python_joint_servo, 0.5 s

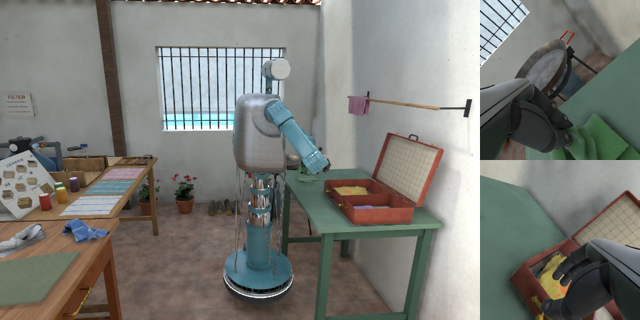R joints 37 43 -77 137 0 -82 70, 344 -102 168, 13 4 -99, 96 26 14, 32, tips 15 23 124, 21 70 125, 4 71 125. L joints 62 45 -97 101 45 -101 157, 384 325 77, -1 0 -100, 3 -100 0, 1, tips 11 -35 125, 21 -48 125, 5 -54 126. Torso joints 402. Base. Camera -271 -1627 682, 9 96 -27, 100 -9 0
right.servo_j([0.647, 0.753, -1.350, 2.393, -0.002, -1.440, 1.220])
right.gripper.move(0.032)
right.move_thumb(0.015, 0.023, 0.124)
right.move_index(0.021, 0.070, 0.125)
right.move_middle(0.004, 0.071, 0.125)
left.servo_j([1.077, 0.780, -1.694, 1.757, 0.793, -1.764, 2.738])
left.gripper.move(0.001)
left.move_thumb(0.011, -0.035, 0.125)
left.move_index(0.021, -0.048, 0.125)
left.move_middle(0.005, -0.054, 0.126)
torso.move(0.402)
base.move(0.000, 0.000, 0.000)

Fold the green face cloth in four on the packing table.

right.move_thumb(0.015, 0.023, 0.125)
left.servo_j([0.988, 0.817, -1.723, 1.812, 0.723, -1.730, 2.814])
left.gripper.move(0.000)
left.move_thumb(0.019, -0.068, 0.111)
left.move_index(0.019, -0.030, 0.116)
left.move_middle(0.005, -0.043, 0.120)
